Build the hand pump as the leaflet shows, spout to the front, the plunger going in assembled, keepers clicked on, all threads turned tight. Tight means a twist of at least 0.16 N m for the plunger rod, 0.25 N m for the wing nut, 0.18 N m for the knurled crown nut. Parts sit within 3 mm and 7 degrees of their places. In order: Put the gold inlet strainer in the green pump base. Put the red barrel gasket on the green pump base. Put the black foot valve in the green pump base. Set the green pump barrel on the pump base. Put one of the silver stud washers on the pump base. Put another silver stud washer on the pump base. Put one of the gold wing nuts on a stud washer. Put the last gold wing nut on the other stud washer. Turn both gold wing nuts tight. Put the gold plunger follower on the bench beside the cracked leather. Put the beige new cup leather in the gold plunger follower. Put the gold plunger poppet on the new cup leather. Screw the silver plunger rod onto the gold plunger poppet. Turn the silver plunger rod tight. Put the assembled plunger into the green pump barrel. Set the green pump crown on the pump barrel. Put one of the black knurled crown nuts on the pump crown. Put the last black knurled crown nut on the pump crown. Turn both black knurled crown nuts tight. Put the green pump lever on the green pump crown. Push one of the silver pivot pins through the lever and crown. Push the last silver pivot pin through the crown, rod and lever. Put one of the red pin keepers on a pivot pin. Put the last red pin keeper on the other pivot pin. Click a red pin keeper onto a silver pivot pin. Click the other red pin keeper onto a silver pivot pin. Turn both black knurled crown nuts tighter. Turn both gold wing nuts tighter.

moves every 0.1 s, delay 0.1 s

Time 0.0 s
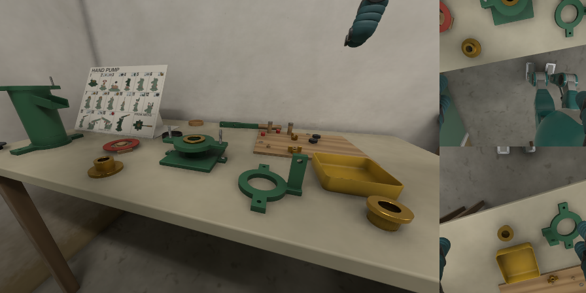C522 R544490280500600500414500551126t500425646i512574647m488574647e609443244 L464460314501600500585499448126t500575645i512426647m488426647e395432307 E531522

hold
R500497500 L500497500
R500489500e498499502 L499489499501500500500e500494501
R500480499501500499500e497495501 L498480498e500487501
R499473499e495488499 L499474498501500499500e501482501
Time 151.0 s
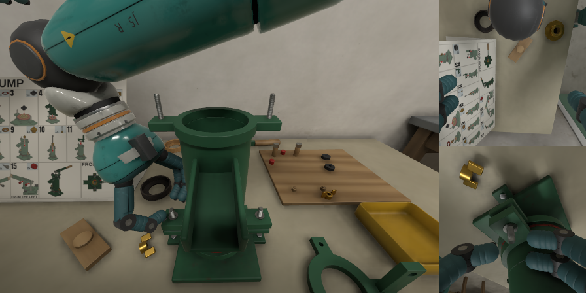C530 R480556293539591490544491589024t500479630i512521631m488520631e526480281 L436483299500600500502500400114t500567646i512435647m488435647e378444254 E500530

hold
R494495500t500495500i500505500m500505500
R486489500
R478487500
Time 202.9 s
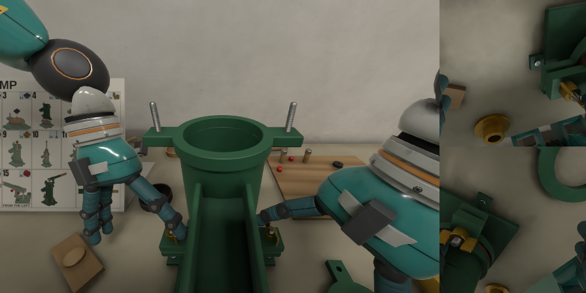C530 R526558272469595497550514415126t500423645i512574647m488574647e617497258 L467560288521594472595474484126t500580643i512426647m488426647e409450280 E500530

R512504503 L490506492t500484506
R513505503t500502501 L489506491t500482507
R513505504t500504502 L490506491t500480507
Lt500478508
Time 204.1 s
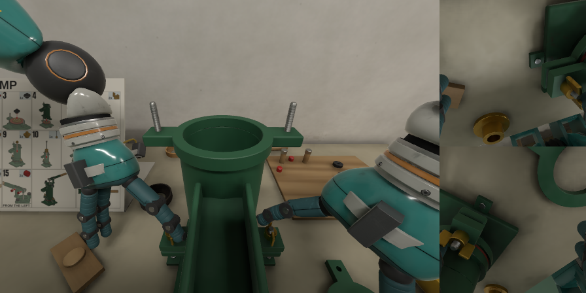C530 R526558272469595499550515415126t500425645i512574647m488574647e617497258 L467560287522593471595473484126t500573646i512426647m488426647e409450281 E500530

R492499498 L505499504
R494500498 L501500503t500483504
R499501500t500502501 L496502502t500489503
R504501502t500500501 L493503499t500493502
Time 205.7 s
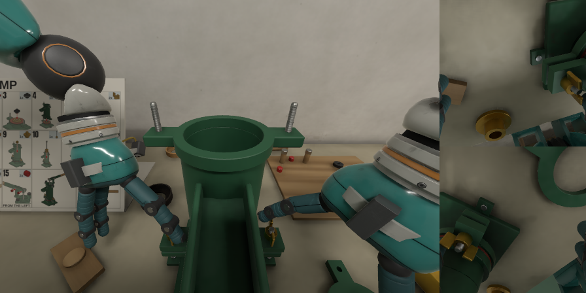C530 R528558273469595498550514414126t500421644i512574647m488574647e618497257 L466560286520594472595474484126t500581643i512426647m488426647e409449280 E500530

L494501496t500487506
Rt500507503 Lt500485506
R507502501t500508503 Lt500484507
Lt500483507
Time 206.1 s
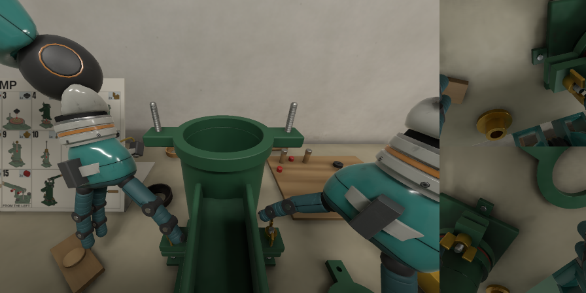C530 R528558273469595498550514414126t500421644i512574647m488574647e618496257 L465559286520594472595475484126t500581643i512426647m488426647e409449280 E500530

Rt500509504 Lt500482507
R508503500t500509504 L492503496t500482507
R510505499t500510504e506495495 L490506496t500481507
R511506499 L488507496t500480507
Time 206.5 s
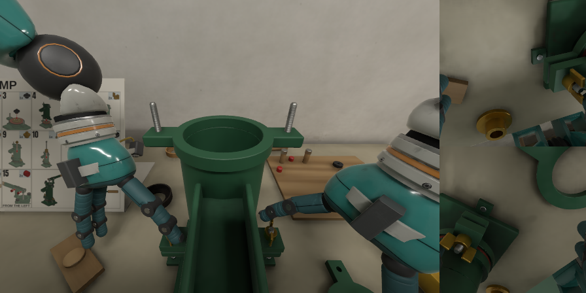C530 R528558273468595498550515415126t500420644i512574647m488574647e618496257 L465560286521594472595474484126t500581643i512426647m488426647e408449280 E500530

R512507498t500513505 L487508496t500478508
R512507498t500514506 L488507496t500475509
Rt500517507 L489506496t500472510
Rt500519508 Lt500470511
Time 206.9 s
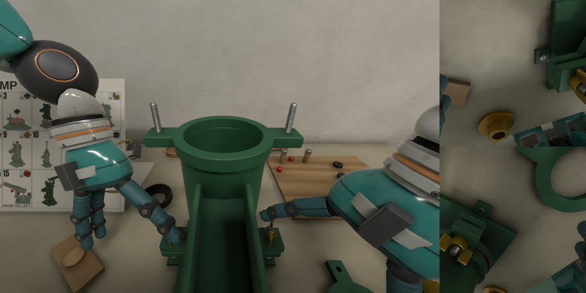C530 R529559272468595499551516415126t500417642i512574647m488574647e619495256 L464561286522593472595473484126t500585641i512426647m488426647e407450279 E500530

Rt500520508 Lt500468511
Rt500522509 Lt500466511
Rt500523509 Lt500464511
Rt500524509 Lt500463511
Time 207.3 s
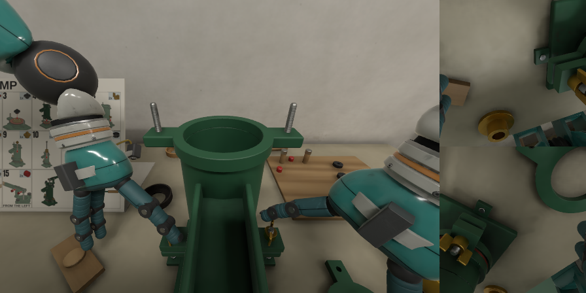C530 R529559273467595499551517415126t500419643i512574647m488574647e619495256 L464561286522593472595472484126t500584641i512426647m488426647e406450279 E500530

R512507497t500524509 L487507496t500462511
R513509496t500525509 L485509496
R514511495t500526509 L483510496t500462511
R515511494t500528509 L482511496t500461511
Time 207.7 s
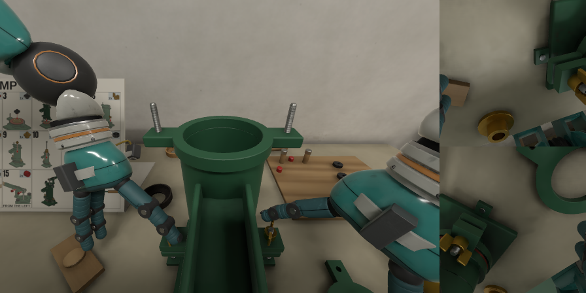C530 R529559272467594500551518416126t500418643i512574647m488574647e620495255 L464561286523593472594472484126t500584641i512426647m488426647e406451279 E500530

R515511494t500530510 L483511496t500459512
Rt500532510 Lt500457512
Rt500535511 Lt500456513
Rt500536511 Lt500455513
R513509496t500537511 L485508496t500454513
R507506498t500538511 L493505497t500453513
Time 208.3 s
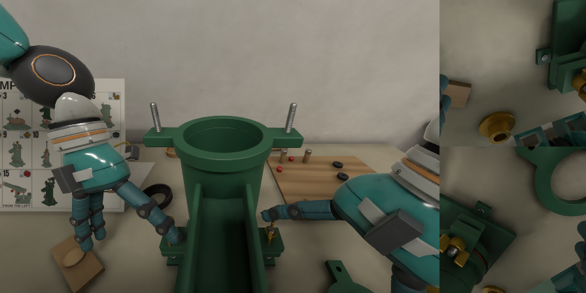C530 R530560272466594501552519416126t500416641i512574647m488574647e621495254 L463561286524593471594471484126t500587640i512426647m488426647e405451279 E500530

R500502501t500539511 L501501498t500453512
R496500502 L506500499t500455511
R495500501t500532507 L506500500
R497499499t500526505 L501498500t500468505
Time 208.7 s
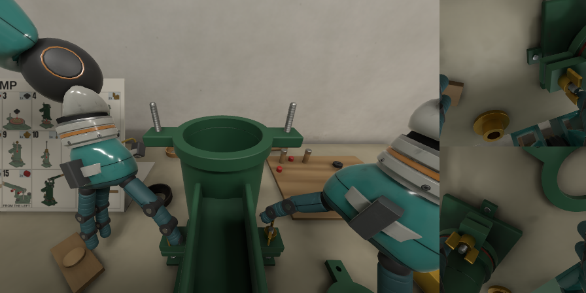C530 R527558274468595500549517414124t500432648i512574647m488574647e617496258 L468559286522593471594472483124t500567648i512426647m488426647e409450280 E500530

R500496497t500520504 L496496499t500476503
R501491495t500515503 L493492499t500482503e503488498
R502487495t500511502 L493487500t500486502e499487496
R503491497t500506501 L493490499t500489502
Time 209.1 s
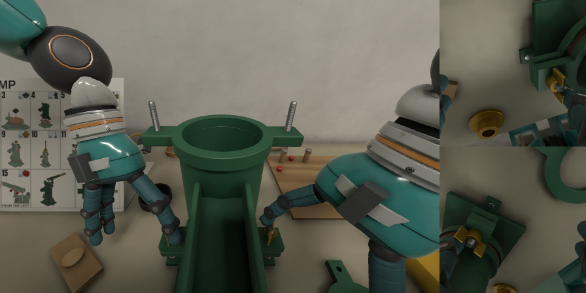C530 R526555274469595499548514413117t500440651i512574647m488574647e616495259 L469557286520594471595474482117t500560650i512426647m488426647e411447280 E500530

R502497497t500501500 Lt500493501
Rt500494499 L497502499t500503500
R500501501t500487497 L499502500t500509499
R501500501t500483495 Lt500511497i500503500m500503500
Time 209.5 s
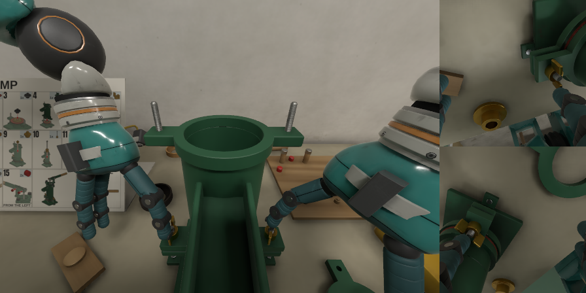C530 R527553274469595498547513413115t500442651i512574647m488574647e617494260 L468554286520594471595474482111t500554651i512426647m488426647e409445279 E500530

R508494500t500485495 L497499499t500503495i500511500m500511500
R516485500 L493496500t500500495i500511499
R520471504500500498500 L490493500t500497496i500510499m500510499
R520457508500500495500 L488491500t500496498i500510499m500510499
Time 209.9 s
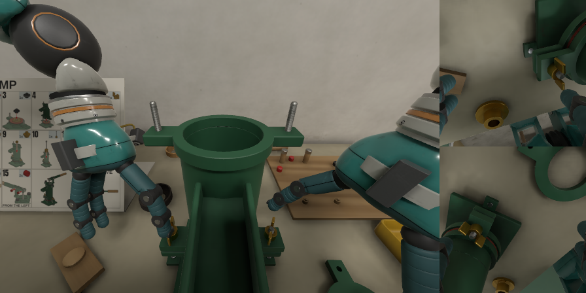C530 R530549274470595499547514413126t500426646i512574647m488574647e620490257 L466553286519594471595475482106t500559647i512436647m488436647e408444278 E500530

R518447512500500493500 L488486500501503501500t500496499i500511499m500510499
R516443514500500492500e499459508 L489482499502506501500t500495500i500512500m500511500
R514442515500500492500 L493478498504509501500t500495500i500513500m500512500
R513442515500500492500 L496478495505513502500t500494500i500513500m500513500
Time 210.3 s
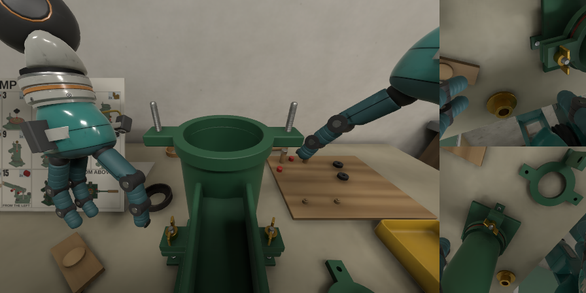C530 R539527279479598500548510413126t500425646i512574647m488574647e622473259 L461547286517594472594476477090t500555645i512448646m488447646e404440275 E500530

R513442515500500492500 L499486489506515503500t500493500i500512500m500512500
R513442515500500492500 L500496482506516503500t500493500i500511500m500512500
R512445514500500492500 L500504477505517503500t500492500i500505500m500505500e505496501
R510451513500500493500e488469507 L499509474505517503500t500492500i500504500m500505500e502504503
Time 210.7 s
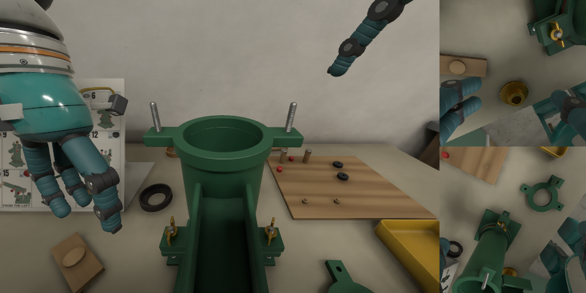C530 R545501286491600500548505413126t500425646i512574647m488574647e619459262 L460540281508597478588482455069t500548646i512462646m488461647e405432272 E500530

R508462511500500494500e491469502 L498513473504516503500t500491500e504508506
R506474507500500496500e494475498 L499514473504515504500t500499500i500502500e511506509
R503486503500500498500e497486498 L500515473504515504500t500496499i500506499m500506499e519504511
R502497501 L500516473503515504500t500499500i500500501m500501500e523505513
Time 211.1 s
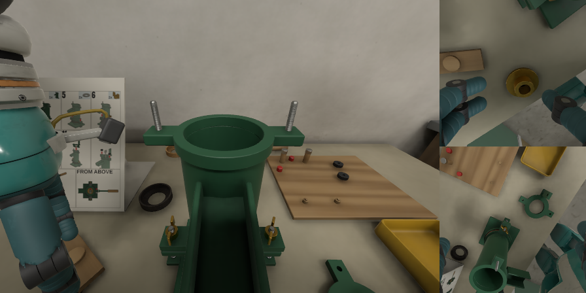C530 R549483291499600500549500413126t500425646i512574647m488574647e615446263 L459545270498599484574491434057t500539646i512465646m488465647e408434274 E500530

L499517473502514504500t500493500i500503500m500503500e524509514
L498517475502513504500t500498500i500498500m500498500e524513514
L499516479502511503500t500498500i500499500m500498500e522516512
L500516483501509502500e518519511
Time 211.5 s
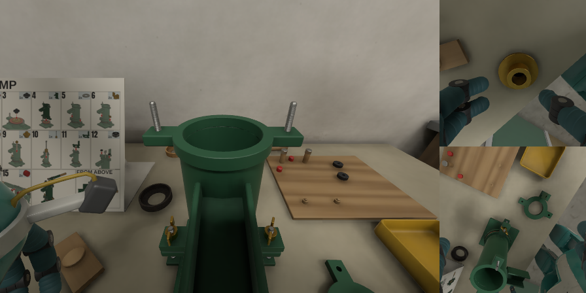C530 R549482291500600500549500413126t500425646i512574647m488574647e614445263 L458553258489599489559498419050t500535645i512468646m488468646e418438280 E500530

L499516490500506502500e513518509
L499516496e507517507
L500512500e503512504
L500508500
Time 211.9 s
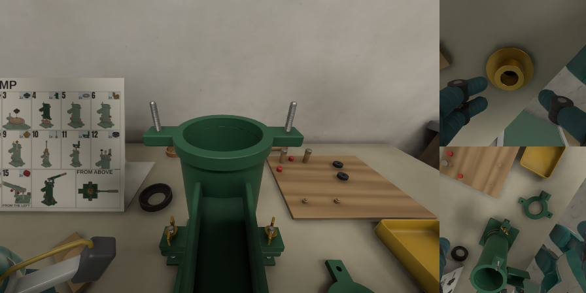C530 R549483291500600500549500413126t500425646i512574647m488574647e614445263 L458560253485598491551500414052t500535645i512466647m488466646e424446284 E500530

L500504500
R500500500 L500502500
hold
hold
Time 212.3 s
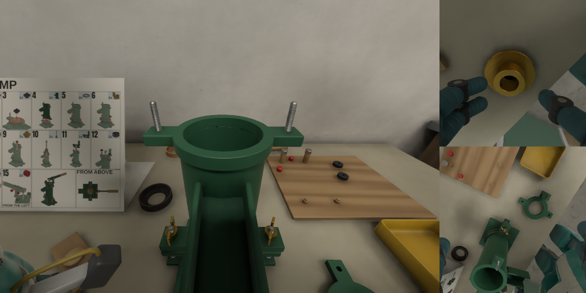C530 R549482291500600500549500413126t500425646i512574647m488574647e614445263 L458562253485598491551500414052t500535645i512466647m488466646e424448285 E500530

L498509500
L497518499
L497521499
L498518500
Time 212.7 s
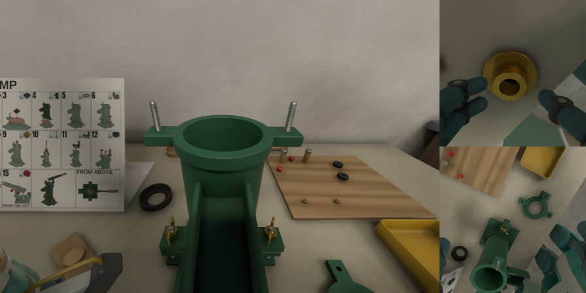C530 R549482291500600500549500413126t500425646i512574647m488574647e614445263 L457566253485598491551500414052t500535645i512466647m488466646e424452286 E500530

L499510500
L500503500
hold
hold
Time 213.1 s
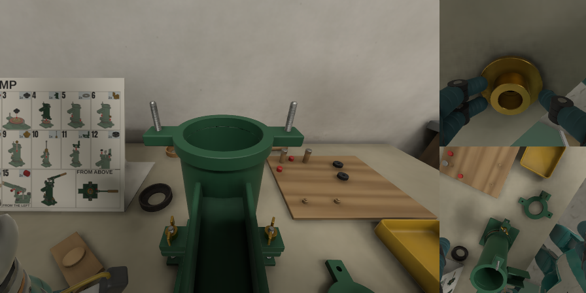C530 R549482291500600500549500413126t500425646i512574647m488574647e614445263 L457571253485598491551500414052t500535645i512466647m488466646e424457287 E500530

Lt500492500i500508500m500508500
Lt500488500i500512500m500512500
Lt500488500i500512500
Lt500488500i500511500m500511500
Lt500500499i500501499m500499500
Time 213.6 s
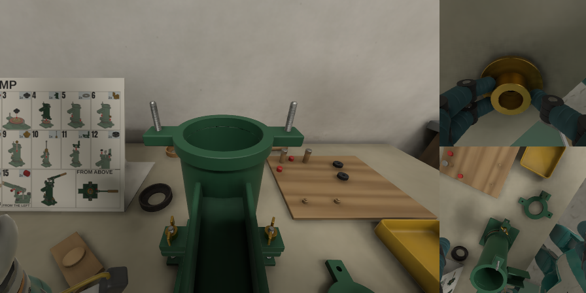C530 R549482291500600500549500413126t500425646i512574647m488574647e614445263 L457571253485598491551500414033t500525646i512475647m488476646e424457287 E500530

Lt500493497i500506497m500504498
Lt500486493i500511495m500509496
Lt500482493i500514495m500512496
Lt500481494i500515496m500513497
Lt500482494m500513497
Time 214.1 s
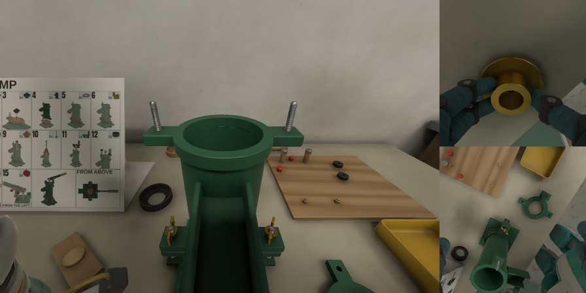C530 R549482291500600500549500413126t500425646i512574647m488574647e614445263 L457571253485598491551500414029t500523645i512476646m488477646e424457287 E500530

hold
Li500516495
hold
L500495500
L500486500
L498476506501500499500e496471494
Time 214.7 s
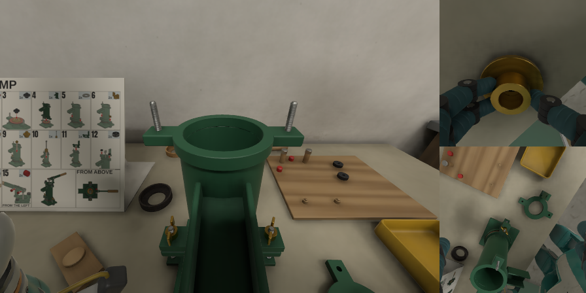C530 R549482291500600500549500413126t500425646i512574647m488574647e614445263 L457569253485598491551500414029t500523645i512476646m488477646e424457286 E500530

L495467516e481465488
R500500500 L491463525501500498500e463466480
L488463532502500497500e453471474
L486463536502500497500e457472470
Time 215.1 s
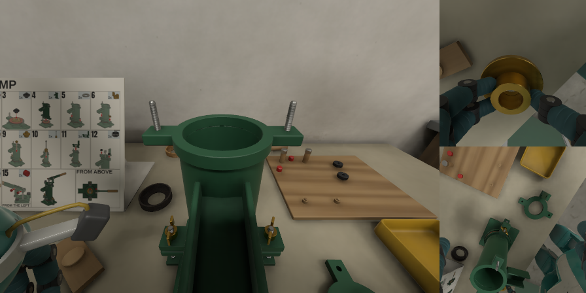C530 R549482291500600500549500413126t500425646i512574647m488574647e614445263 L454555261488599493551500414029t500523645i512476646m488477646e415443281 E500530

L485464537502500497500e465473469
L486466537502501497500e473477472
L487469534501501497500e479484476
L489474529501500498500e483489481
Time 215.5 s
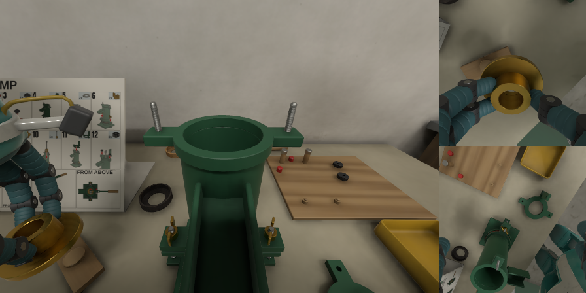C530 R549483291500600500549500413126t500425646i512574647m488574647e614445263 L447540278493600496551500414029t500523645i512476646m488477646e398432268 E500530

L492478523502500498500e488492485
L495487513
L498494506
hold
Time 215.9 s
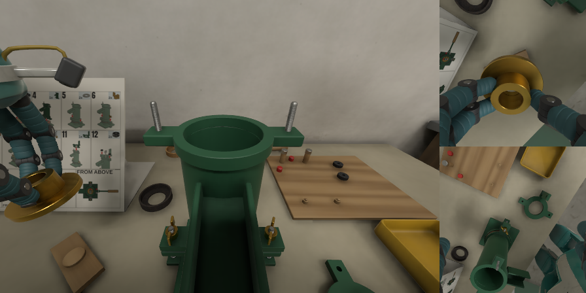C530 R549483291500600500549500413126t500425646i512574647m488574647e614445263 L444532286496600497551500414029t500523645i512476646m488477646e393429261 E500530

hold
hold
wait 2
B499503494
B498508483
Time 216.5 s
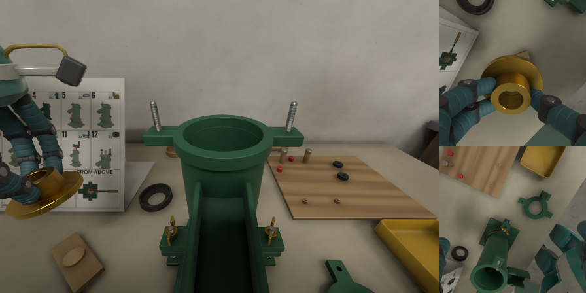C530 R549483291500600500549500413126t500425646i512574647m488574647e614445263 L444532286495600497551500414029t500523645i512476646m488477646e393429262 E500530

L499499499 B497515470
B496520459
B495525450
B494529442
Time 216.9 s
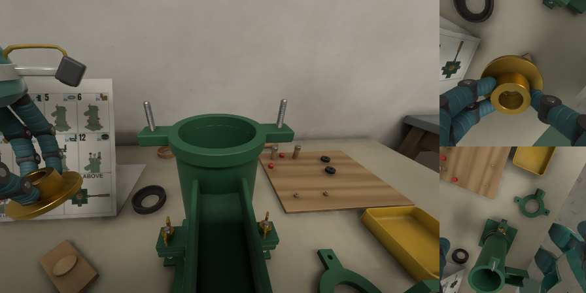C530 R549482291500600500549500413126t500425646i512574647m488574647e614445260 L444532286495600497551500414029t500523645i512476646m488477646e393429263 E500530

B494532435
B494534431
B494535429
B494535429
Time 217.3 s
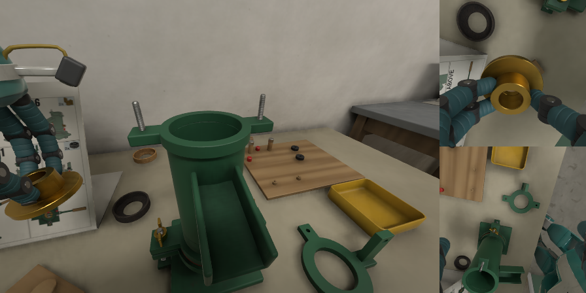C530 R549483291500600500549500413126t500425646i512574647m488574647e614445260 L444532286495600497551500414029t500523645i512476646m488477646e393429264 E500530

B494534432
B494532436
B495529442
B496525449
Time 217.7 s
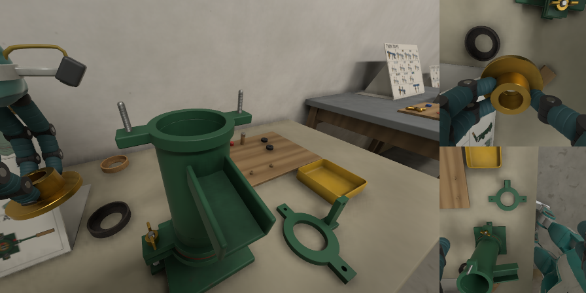C530 R549482291500600500549500413126t500425646i512574647m488574647e615445263 L444532286495600497551500414029t500523645i512476646m488477646e393429261 E500530

B496520459
B497514470
L501499500 B498508482
Lt500483494i500515496m500513495
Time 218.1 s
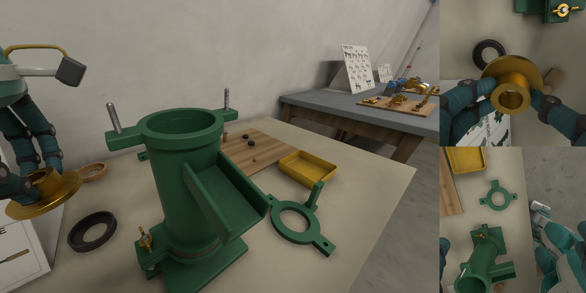C530 R549482291500600500549500413126t500425646i512574647m488574647e615445263 L444532286495600497551500414029t500523645i512476646m488477646e393429261 E500530

hold
hold
hold
hold
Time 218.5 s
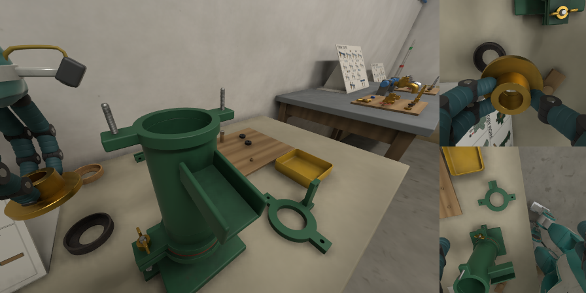C530 R549483291500600500549500413126t500425646i512574647m488574647e614445263 L444532286495600497551500414029t500523645i512476647m488478646e393429261 E500530

L500504508500495500500
L502511517499489500500
L503518527498482500500
L503523536497477501500
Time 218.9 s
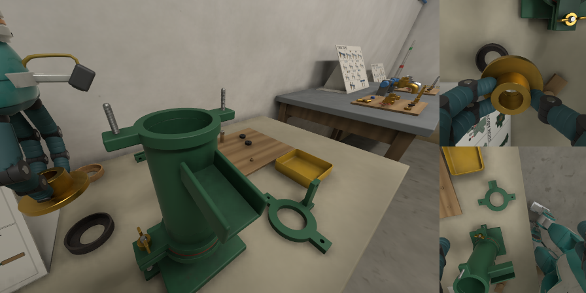C530 R549483291500600500549500413126t500425646i512574647m488574647e614445263 L445535290496600496558500418029t500523645i512476647m488478646e395431264 E500530

L504527542497474502500
L504530544498471502500e526527527
L504532545498471502500e527531525
L503532543498473502500e526536523
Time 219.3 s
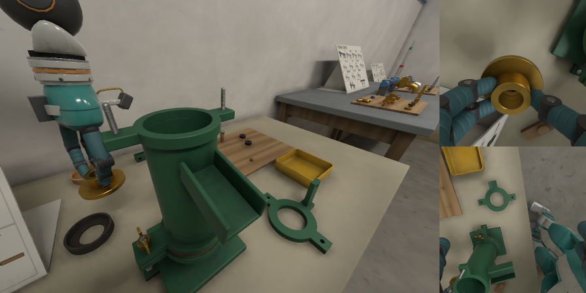C530 R549483291500600500549500413126t500425646i512574647m488574647e614445263 L446547307496599490585498447029t500523645i512476647m488478646e404441275 E500530

L503533536498477502500
L502532526499483502500
L500526515500491502500
L500518505
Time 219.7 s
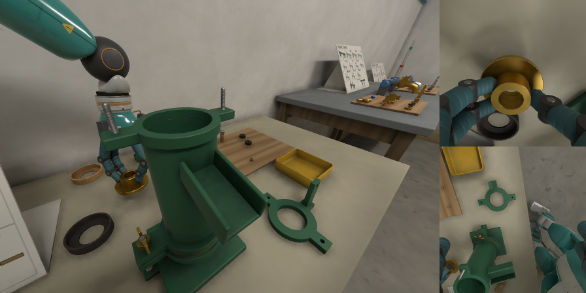C530 R549482291500600500549500413126t500425646i512574647m488574647e614445263 L448562323498599485598499479029t500523645i512476647m488478646e414458284 E500530

L500509500
hold
hold
L500499500
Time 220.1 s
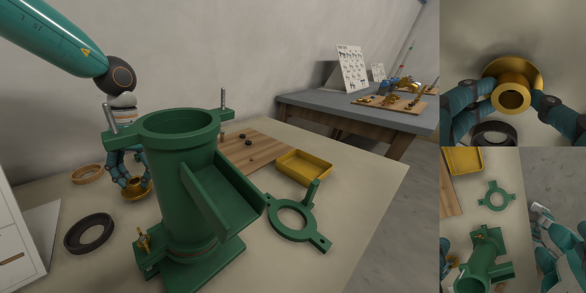C530 R549482291500600500549500413126t500425646i512574647m488574647e614445263 L448567324497599485598500481029t500523645i512476647m488478646e416462285 E500530

hold
L500501500
L500504500
L500505500
L500504500
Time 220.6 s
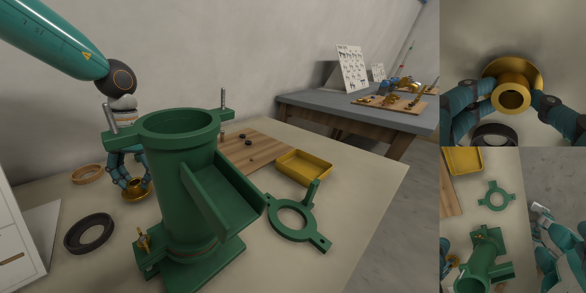C530 R549482291500600500549500413126t500425646i512574647m488574647e614445263 L448569324497599485598500481029t500523645i512476647m488478646e416463285 E500530

L500504500
L500504500
L500504500
L500499500
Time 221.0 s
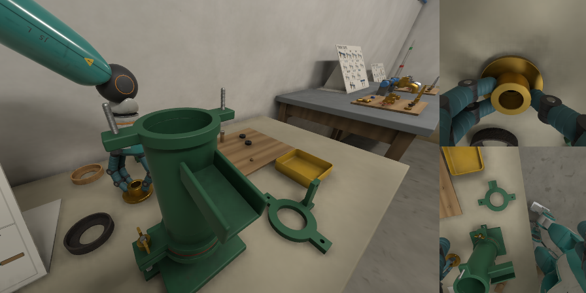C530 R549482291500600500549500413126t500425646i512574647m488574647e614445263 L448571324497599485598500481029t500523645i512476647m488478646e416465285 E500530

hold
hold
hold
hold
hold
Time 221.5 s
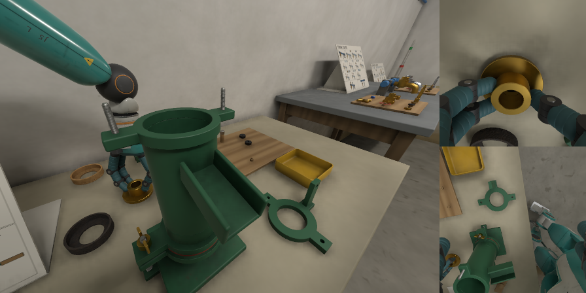C530 R549482291500600500549500413126t500425646i512574647m488574647e614445263 L448570324497599485598500481029t500523645i512476647m488478646e416464285 E500530

L500500500t500489496i500510497m500508497
Lt500497499i500502499m500502499
Lt500501500i500499500m500499500
Lt500502500i500498500m500498500
Lt500503500i500497500m500497500
Lt500505500i500495500m500495500
Lt500509500i500492500m500491500
Lm500492501
Li500496500
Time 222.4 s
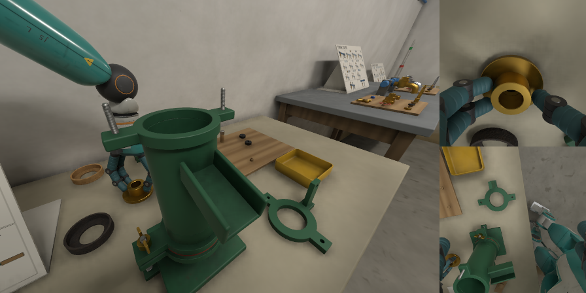C530 R549483291500600500549500413126t500425646i512574647m488574647e614445263 L448570324497599485598500481042t500530645i512470647m488472646e416465285 E500530

hold
hold
hold
L500489500500499500500t500506501i500494500m500494500
L499478500500497500500t500514501i500485500m500486500
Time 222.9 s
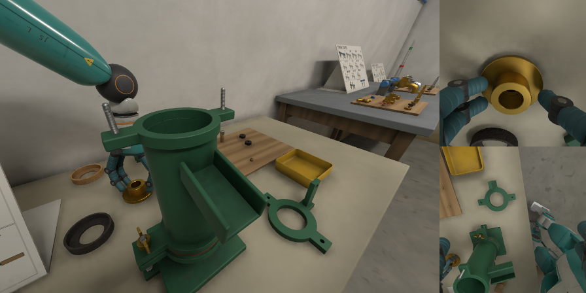C530 R549483291500600500549500413126t500425646i512574647m488574647e614445263 L448569324497599485598500482053t500536645i512466647m488466647e416463285 E500530

L495476502501487502500t500519500i500481500m500481500
L489482504502475503500
L486489505502469504500
L484495505502466504500t500503500
